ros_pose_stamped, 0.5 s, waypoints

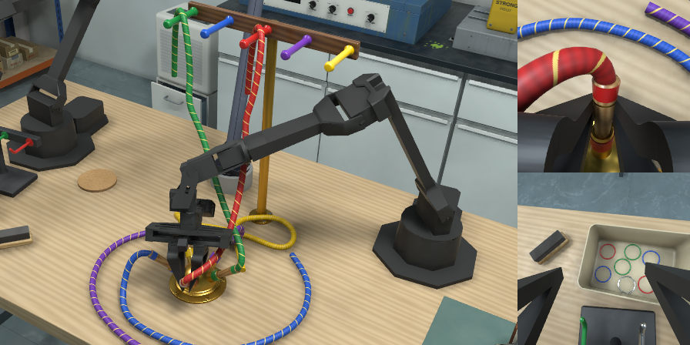R 322 -481 195, 52 16 -84, 11 -99 -11, 66. L 410 96 61, 37 14 -92, 22 -97 -6, 10. Camera 1164 497 862, -78 -29 -55, -38 93 5
right_pose: {position: {x: 0.3224, y: -0.4808, z: 0.1955}, orientation: {x: -0.958, y: -0.040, z: -0.276, w: 0.070}}
right_gripper: {position: 0.0660}
left_pose: {position: {x: 0.4104, y: 0.0963, z: 0.0607}, orientation: {x: -0.974, y: -0.104, z: -0.194, w: 0.053}}
left_gripper: {position: 0.0104}

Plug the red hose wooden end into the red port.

right_pose: {position: {x: 0.3226, y: -0.4811, z: 0.1958}, orientation: {x: -0.958, y: -0.040, z: -0.275, w: 0.068}}
left_pose: {position: {x: 0.4085, y: 0.0955, z: 0.0587}, orientation: {x: -0.975, y: -0.109, z: -0.188, w: 0.052}}
left_gripper: {position: 0.0004}
